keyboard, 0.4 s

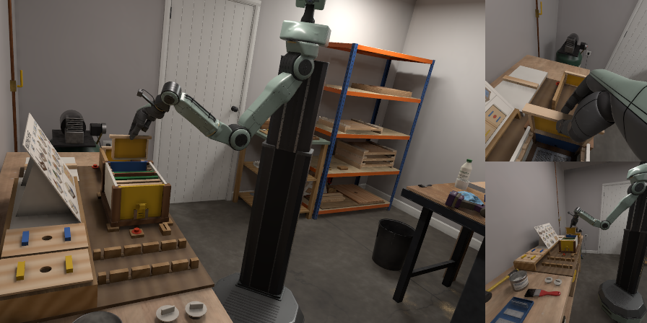R -401 383 1401, -39 90 -18, -39 1 92, 4, tips 19 40 148, 21 71 150, 9 54 76, -13 51 67. Base. Camera 679, 4 29 96, 99 -15 0

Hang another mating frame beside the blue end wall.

> d7 f13 s14 x4
